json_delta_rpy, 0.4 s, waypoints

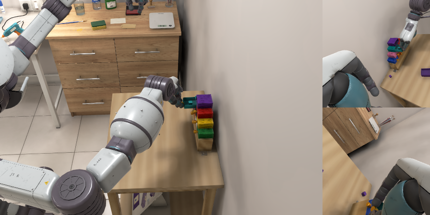R 859 116 963, 47 8 -88, 5 99 12, 1, tips 21 42 153, 24 72 155, 9 55 79. L 685 471 1208, 0 0 -100, -81 59 0, 12, tips 21 -36 153, 23 -81 155, 9 -54 93. Base. Camera 744 -830 1834, 3 72 -69, 100 -5 -1

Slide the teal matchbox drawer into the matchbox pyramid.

{"right": {"position": {"x": 16.2, "y": 2.8, "z": -2.6}, "rotation": {"roll": -2.1, "pitch": -1.3, "yaw": -2.9}, "grip": 0.00, "thumb": {"thumb_x": 1.0, "thumb_y": 7.0, "thumb_z": -2.0}, "index": {"index_x": 0.8, "index_y": -5.5, "index_z": -1.7}, "middle": {"middle_x": 0.0, "middle_y": 0.0, "middle_z": 0.1}}, "left": {"position": {"x": -0.2, "y": 0.4, "z": 0.0}, "thumb": {"thumb_x": 0.1, "thumb_y": 0.0, "thumb_z": 0.0}, "index": {"index_x": -0.4, "index_y": -0.5, "index_z": -0.2}, "middle": {"middle_x": -0.8, "middle_y": 0.1, "middle_z": -0.6}}, "base": {"forward": 0.0, "left": 0.2, "turn_left": 0.0}}
